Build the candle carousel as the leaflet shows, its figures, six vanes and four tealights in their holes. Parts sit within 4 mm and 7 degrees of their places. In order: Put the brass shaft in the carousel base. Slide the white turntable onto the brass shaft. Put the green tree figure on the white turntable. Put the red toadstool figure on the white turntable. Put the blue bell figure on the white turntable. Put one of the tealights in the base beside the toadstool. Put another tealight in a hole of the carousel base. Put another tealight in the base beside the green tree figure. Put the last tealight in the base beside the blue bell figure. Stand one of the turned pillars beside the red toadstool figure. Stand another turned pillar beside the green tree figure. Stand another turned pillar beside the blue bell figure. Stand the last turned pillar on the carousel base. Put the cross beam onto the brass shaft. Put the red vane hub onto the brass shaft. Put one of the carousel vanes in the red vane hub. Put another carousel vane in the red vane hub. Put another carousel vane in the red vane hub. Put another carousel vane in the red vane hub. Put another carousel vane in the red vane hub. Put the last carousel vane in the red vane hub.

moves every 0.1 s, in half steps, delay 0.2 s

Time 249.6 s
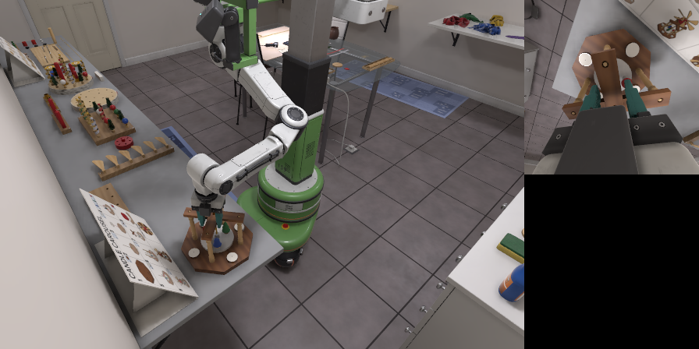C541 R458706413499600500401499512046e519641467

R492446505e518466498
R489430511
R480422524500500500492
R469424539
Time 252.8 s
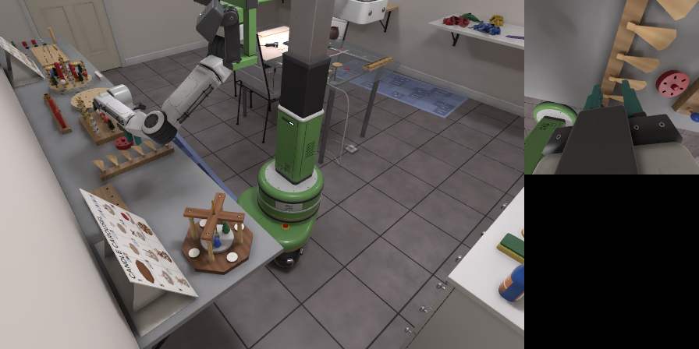C541 R354714540500600500407500537038e404656483

R412524596500520502500
R416522594500518502500
R425520583500516502500
R436520568502512502500
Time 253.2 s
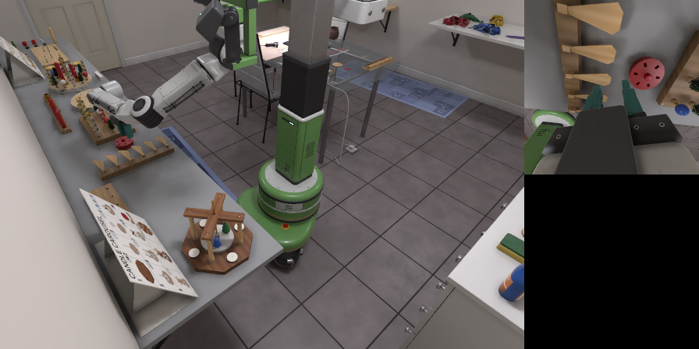C541 R335720563501600500414500551038e389653506

R452520547502508502500
R466520527
R477518512500502502500
R484514505
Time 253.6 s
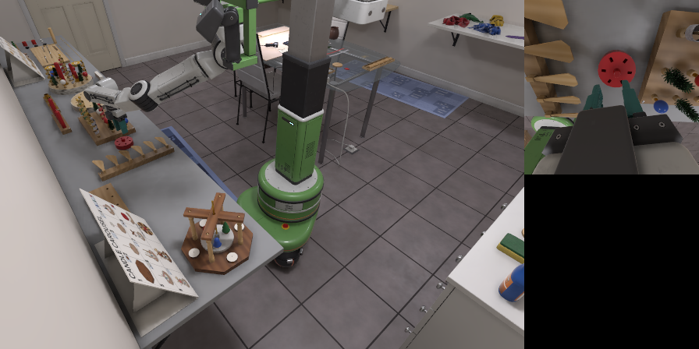C541 R323724578501600501419500559038e382650527

R488510503
R492508501
hold
hold
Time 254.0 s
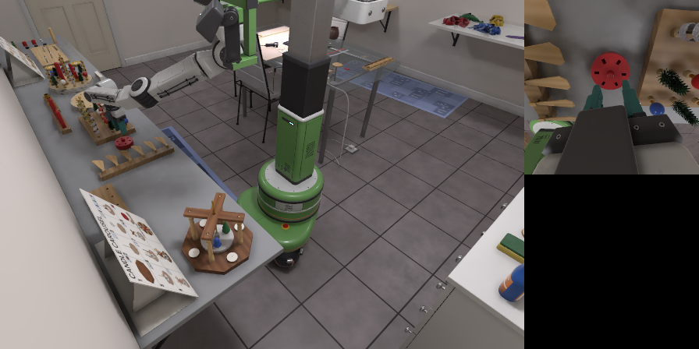C541 R321726579500600501419500559038e382649531

hold
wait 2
R490508501
hold
hold
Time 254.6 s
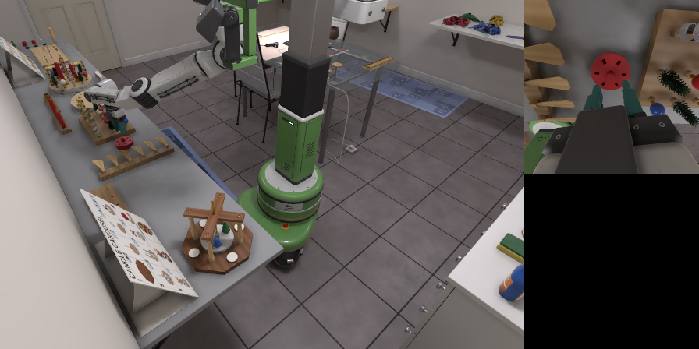C541 R321726579500600501420500559038e382649531

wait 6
R492514501
R492522499
R490536499
R488546499
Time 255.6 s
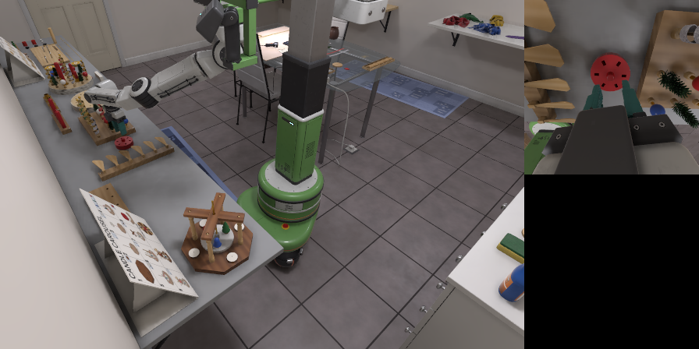C541 R321728579500600501420500559038e382649531

R488550499
R488546499500498500462
R490536501
R490524503
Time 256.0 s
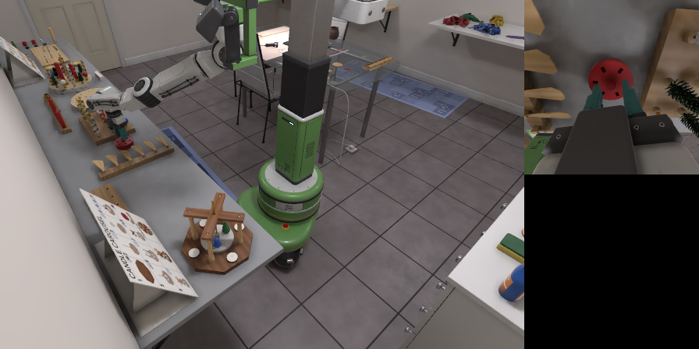C541 R321735578500600501419500559038e383651536

hold
hold
hold
hold
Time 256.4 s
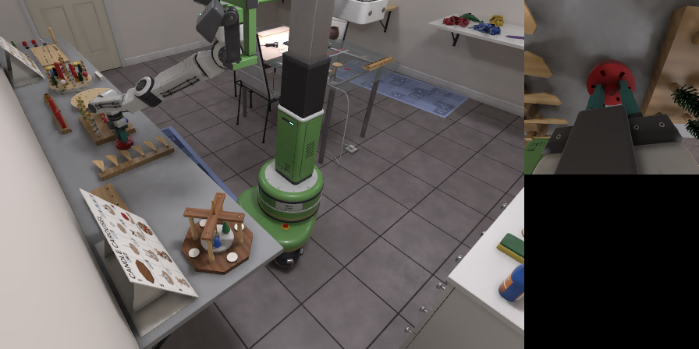C541 R321739578500600501419500559026e383652538

hold
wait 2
R490502501
R494492499
R501476492e501502426
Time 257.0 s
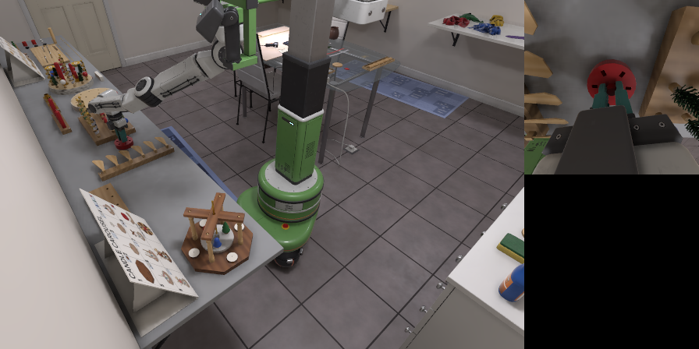C541 R321739578500600501419500559017e383652538

R510462483
R527448467
R542440452
R554438437
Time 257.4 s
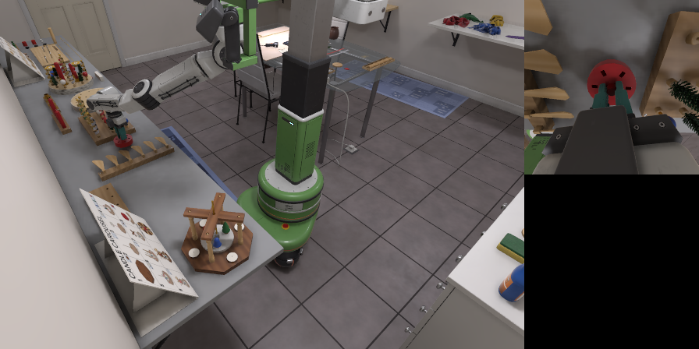C541 R322733576499600500419499559017e383652530

R564442428e546504363
R573448419e554502369
R576454413500502496500e565502374
R578462411e576504383
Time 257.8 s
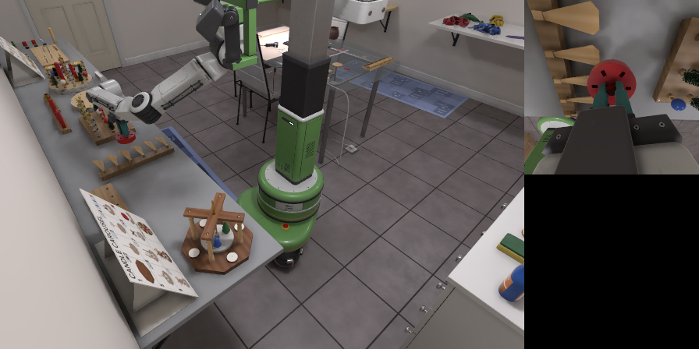C541 R334719564499600501419498559017e389653506

R580466410e584502390
R582470410e591500395
R582472410e599498401
R582474408e606494406
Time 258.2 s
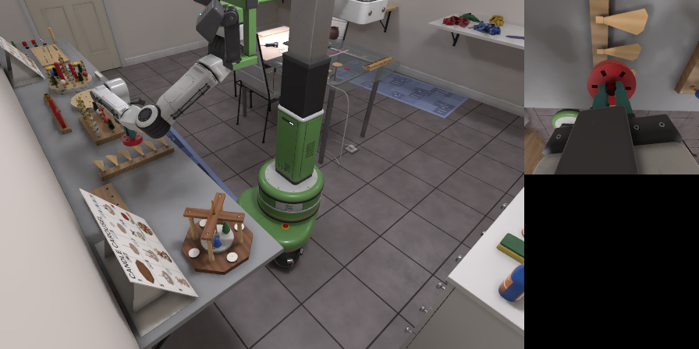C541 R351709545499600501420499559017e402654483

R582476406e615488413
R582478406e623486418
R580478406e630480426
R582480406e637476435
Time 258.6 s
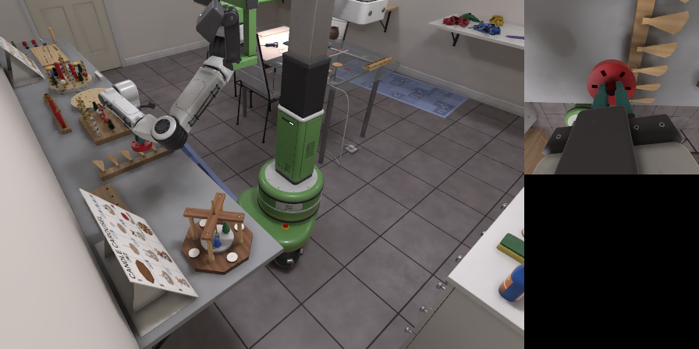C541 R369703525499600501420499559017e422653465

R582480406e644470445
R582480406e650466454
R580478406e656462466
R580478404e659458478
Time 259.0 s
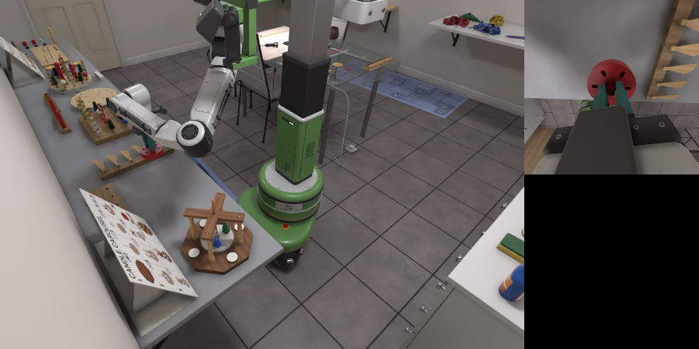C541 R387698506500600501420499559017e446649453

R580478404e660454491
R580478406e659452504
R580478406e654450516
R580478406
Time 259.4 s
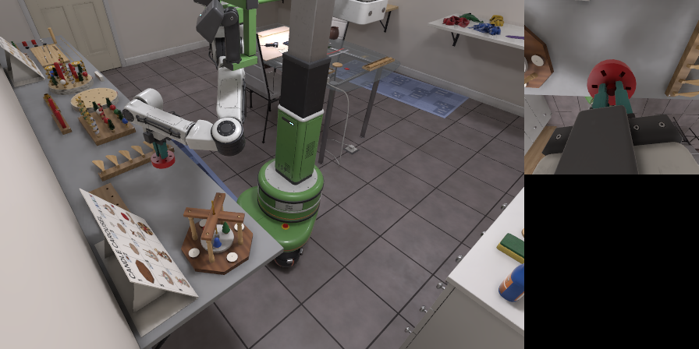C541 R404693486500600501420499559017e474641448

R580476406
R580474404
R578474405
R578476407e603458551
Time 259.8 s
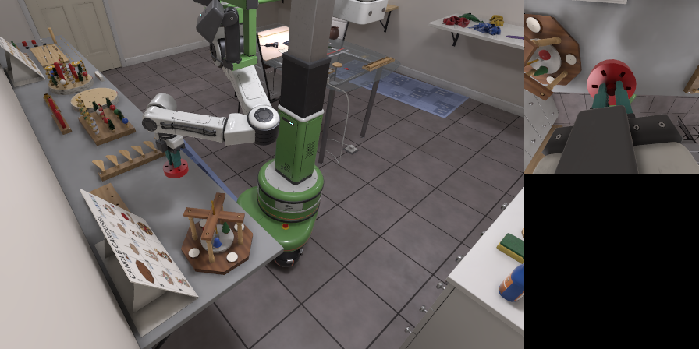C541 R422687466500600501420499560017e500632451

R578476407e591458550
R578476407e577462547
R576476409e562468543
R569480415
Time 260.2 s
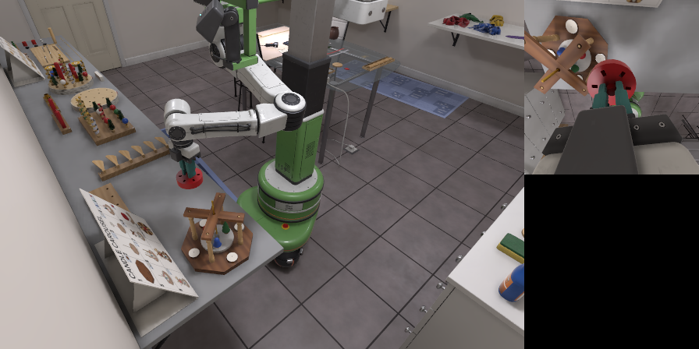C541 R440681446500600501420499560017e518624459

R560486426
R545496446498502500500
R529504463
R512512481
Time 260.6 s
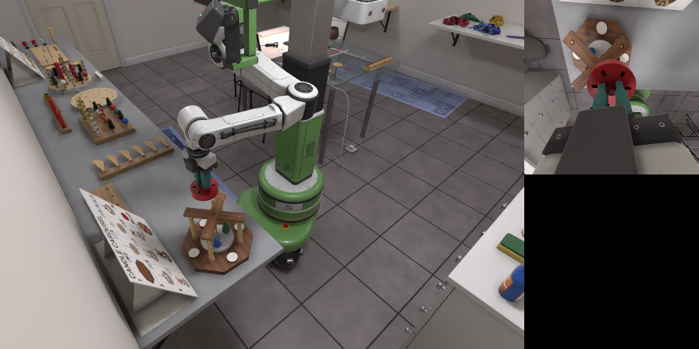C541 R455677428500600501420499560017e526619464

R503516492
R500514500
R496510500
hold
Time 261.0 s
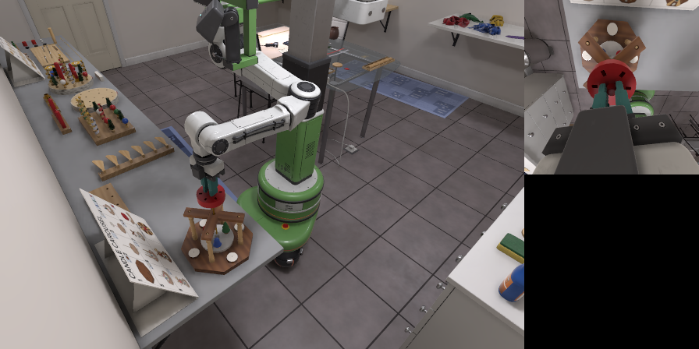C541 R460678422500600500420500560017e527620466

hold
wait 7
R498500500
hold
hold
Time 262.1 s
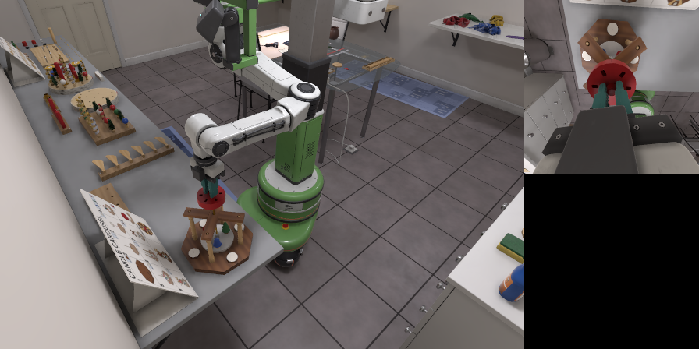C541 R460679422500600500420500560017e527620466

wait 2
R498506502
R498508502502498500500
R498510502
R496512500
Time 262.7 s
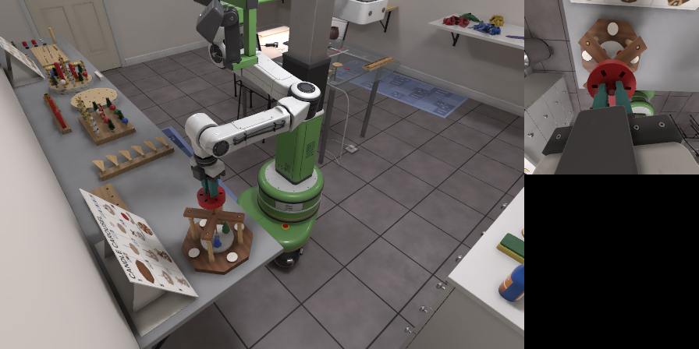C541 R460679422500600500420500560017e527620466

R496516500e511502511
R496518500
R496518500
R496520502
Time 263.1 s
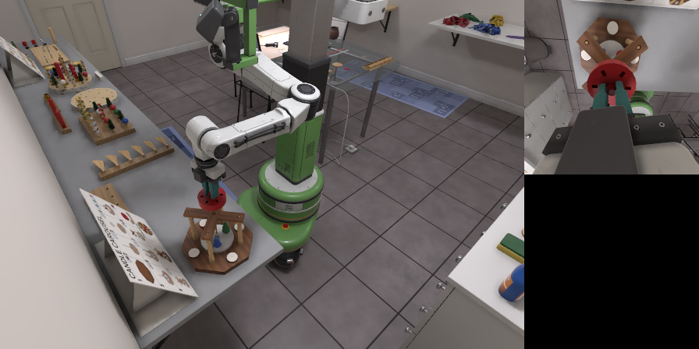C541 R460681423500600501420499560017e527621466

R498518502
R498518500
R498516500
R496512500
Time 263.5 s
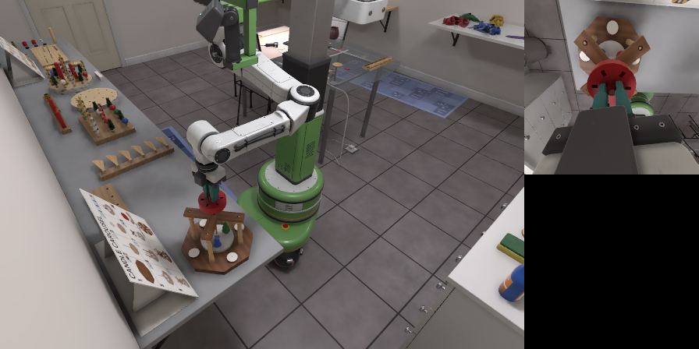C541 R460685423500600501420499560017e527623467

R496508500
hold
hold
hold
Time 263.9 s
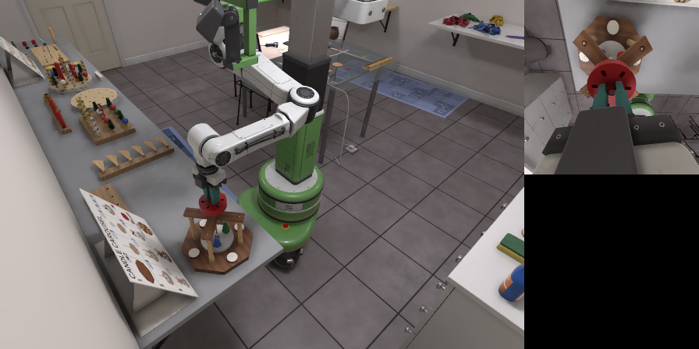C541 R460687422500600501420499560017e527624467

R496506502500500498515
hold
hold
R498506500500500500500
hold
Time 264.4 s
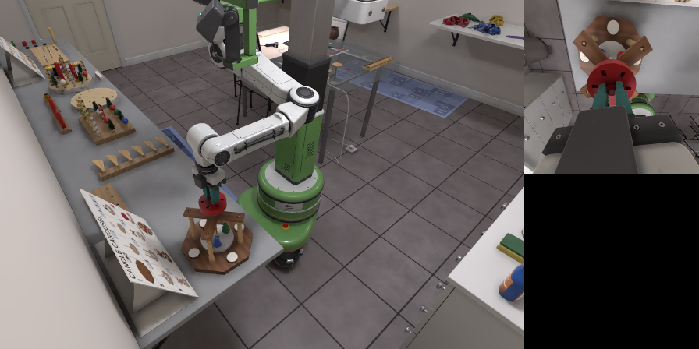C541 R460687423500600501420500560017e527624467

hold
hold
hold
R496498500
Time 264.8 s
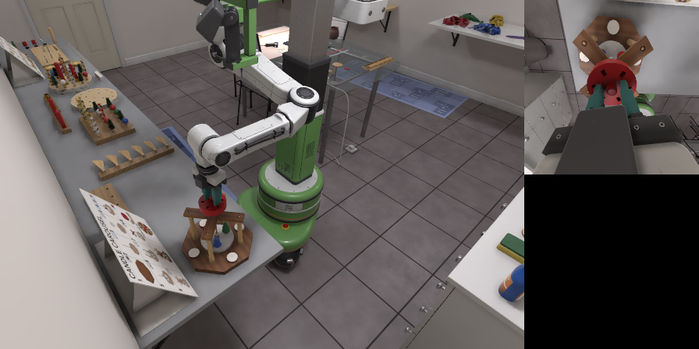C541 R460687423500600501420500560032e527624467

R496490500
R494482501
R494472503
R489468509500502500500
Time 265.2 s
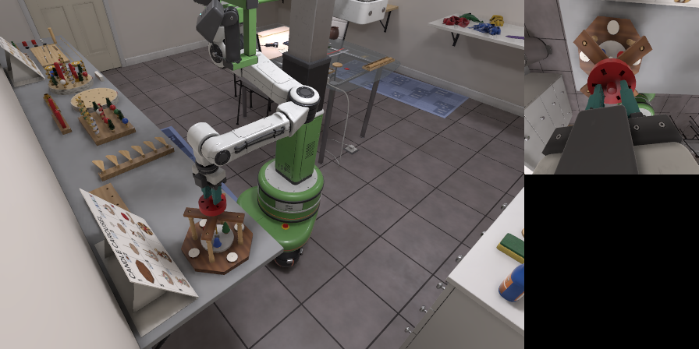C541 R460686423500600501420500560032e527624467

R478470518500504500500e506478501
R461482536502512500496
R445498553502522500500
R432514568500534500500
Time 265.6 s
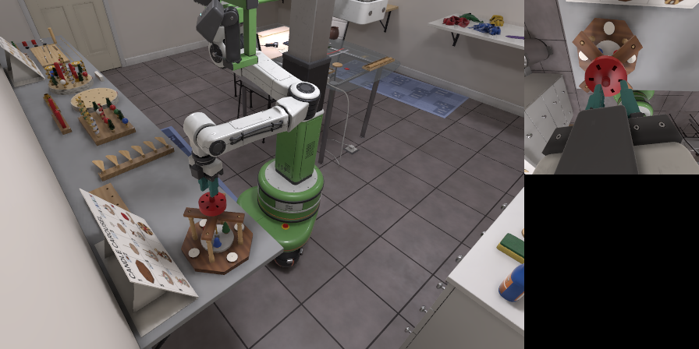C541 R457679425500600501421499561032e527620466

R423526581500544498500e478512484
R420534590502550498500e470514479
R420540594502552500500e464520479
R422544593502552500500
